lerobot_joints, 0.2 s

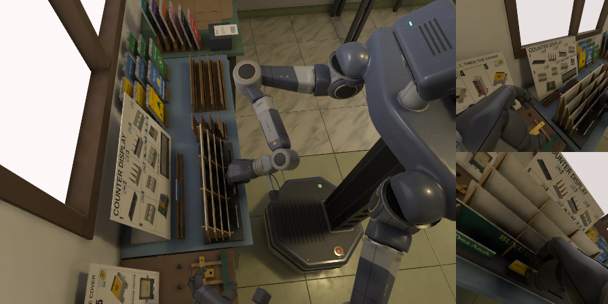R joints 9 83 -104 108 34 -99 107, 449 -9 838, 19 -11 -98, 97 -10 20, 0, tips 15 40 124, 17 53 125, 6 44 69, -9 40 61, -20 38 56. L joints 59 68 -42 73 93 -92 -4, 531 308 1002, -13 -55 -83, -93 34 -9, 57, tips 15 -11 124, 24 -82 125, 6 -83 125, -10 -40 66, -22 -39 60. Torso joints 485. Base. Camera 499 375 1750, -4 -49 -87, -99 10 -1
{"right_j1.pos": 9.3, "right_j2.pos": 83.1, "right_j3.pos": -104.3, "right_j4.pos": 108.5, "right_j5.pos": 33.8, "right_j6.pos": -98.6, "right_j7.pos": 106.9, "right_grip.pos": 0, "right_thumb_x.pos": 15.1, "right_thumb_y.pos": 39.8, "right_thumb_z.pos": 123.7, "right_index_x.pos": 16.9, "right_index_y.pos": 52.7, "right_index_z.pos": 125.2, "right_middle_x.pos": 6.4, "right_middle_y.pos": 43.9, "right_middle_z.pos": 68.7, "right_ring_x.pos": -9.4, "right_ring_y.pos": 40.1, "right_ring_z.pos": 60.8, "right_little_x.pos": -19.8, "right_little_y.pos": 37.6, "right_little_z.pos": 56.2, "left_j1.pos": 58.9, "left_j2.pos": 68.2, "left_j3.pos": -42.3, "left_j4.pos": 73.2, "left_j5.pos": 93.4, "left_j6.pos": -91.6, "left_j7.pos": -3.6, "left_grip.pos": 59, "left_thumb_x.pos": 14.9, "left_thumb_y.pos": -10.9, "left_thumb_z.pos": 124.0, "left_index_x.pos": 23.6, "left_index_y.pos": -82.4, "left_index_z.pos": 125.3, "left_middle_x.pos": 6.0, "left_middle_y.pos": -82.6, "left_middle_z.pos": 125.3, "left_ring_x.pos": -9.8, "left_ring_y.pos": -40.2, "left_ring_z.pos": 66.1, "left_little_x.pos": -21.5, "left_little_y.pos": -39.2, "left_little_z.pos": 59.9, "t1.pos": 484.6, "forward.pos": 0.0, "left.pos": 0.0, "turn_left.pos": 0.0}

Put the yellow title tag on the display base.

{"right_j1.pos": 9.0, "right_j2.pos": 82.6, "right_j3.pos": -104.7, "right_j4.pos": 108.0, "right_j5.pos": 33.3, "right_j6.pos": -98.5, "right_j7.pos": 107.1, "right_grip.pos": 0, "right_thumb_x.pos": 16.3, "right_thumb_y.pos": 50.1, "right_thumb_z.pos": 120.3, "right_index_x.pos": 18.4, "right_index_y.pos": 43.2, "right_index_z.pos": 121.5, "right_middle_x.pos": 6.4, "right_middle_y.pos": 43.9, "right_middle_z.pos": 68.6, "right_ring_x.pos": -9.5, "right_ring_y.pos": 40.2, "right_ring_z.pos": 60.3, "right_little_x.pos": -19.2, "right_little_y.pos": 37.6, "right_little_z.pos": 56.5, "left_j1.pos": 58.9, "left_j2.pos": 68.2, "left_j3.pos": -42.3, "left_j4.pos": 73.2, "left_j5.pos": 93.4, "left_j6.pos": -91.6, "left_j7.pos": -3.6, "left_grip.pos": 59, "left_thumb_x.pos": 14.9, "left_thumb_y.pos": -11.0, "left_thumb_z.pos": 124.0, "left_index_x.pos": 23.7, "left_index_y.pos": -82.4, "left_index_z.pos": 125.3, "left_middle_x.pos": 5.8, "left_middle_y.pos": -82.8, "left_middle_z.pos": 125.4, "left_ring_x.pos": -9.8, "left_ring_y.pos": -40.2, "left_ring_z.pos": 66.1, "left_little_x.pos": -21.5, "left_little_y.pos": -39.2, "left_little_z.pos": 59.7, "t1.pos": 484.6, "forward.pos": 0.0, "left.pos": -0.1, "turn_left.pos": 0.0}
